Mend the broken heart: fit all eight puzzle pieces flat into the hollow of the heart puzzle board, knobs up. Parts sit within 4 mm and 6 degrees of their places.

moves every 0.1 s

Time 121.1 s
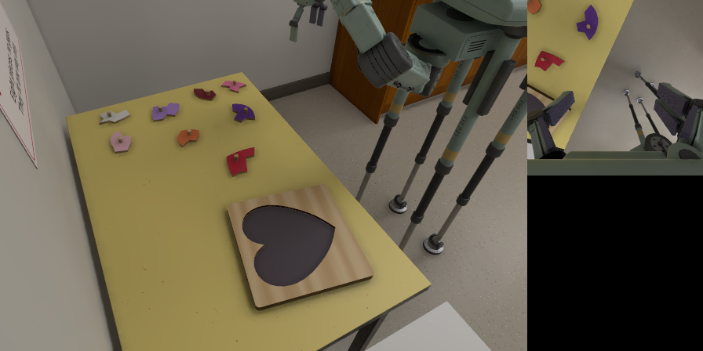C547 R534624507499600502557499582120e573608437

hold
B504498500
B513495500
B526490500
B539484500
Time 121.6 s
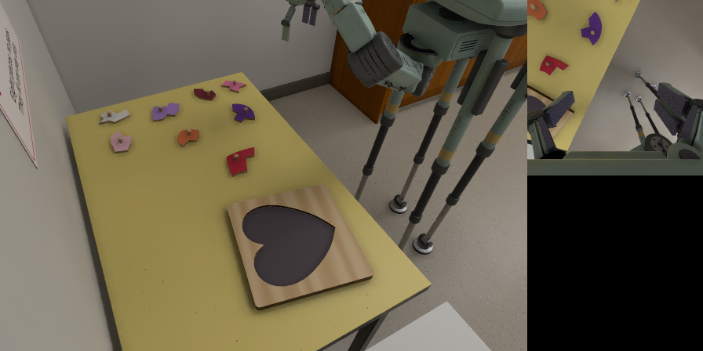C547 R526624507499600502557499582120e566608437

B548480500
B553479500
B556478500
B554478500
B549480500
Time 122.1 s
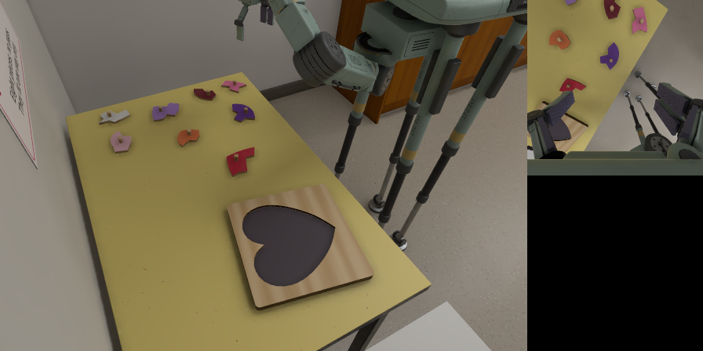C547 R494624507499600502557499582120e535608437

B543482500
B534486500
B522491500
hold
hold
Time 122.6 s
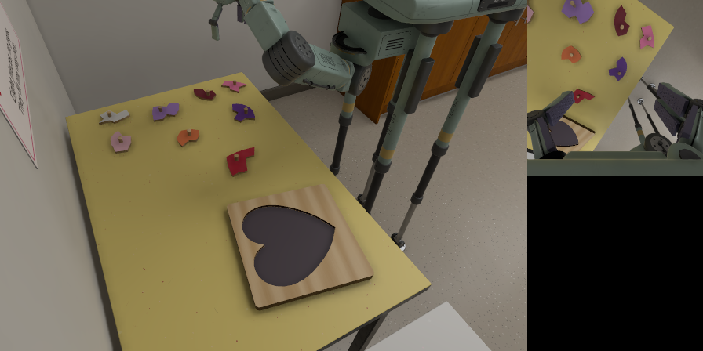C547 R480624507500600502557499582120e518608438

hold
hold
hold
hold
hold
R497507504501497501460
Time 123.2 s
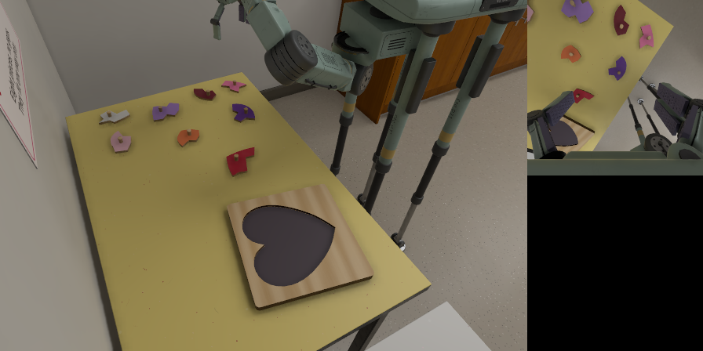C547 R481624507499600502557499582120e519608437

R494517509502493503460
R490532516503487506460
R485544523504482508460
R481551529504477511462e495507500
R478551532504474513500e483514506
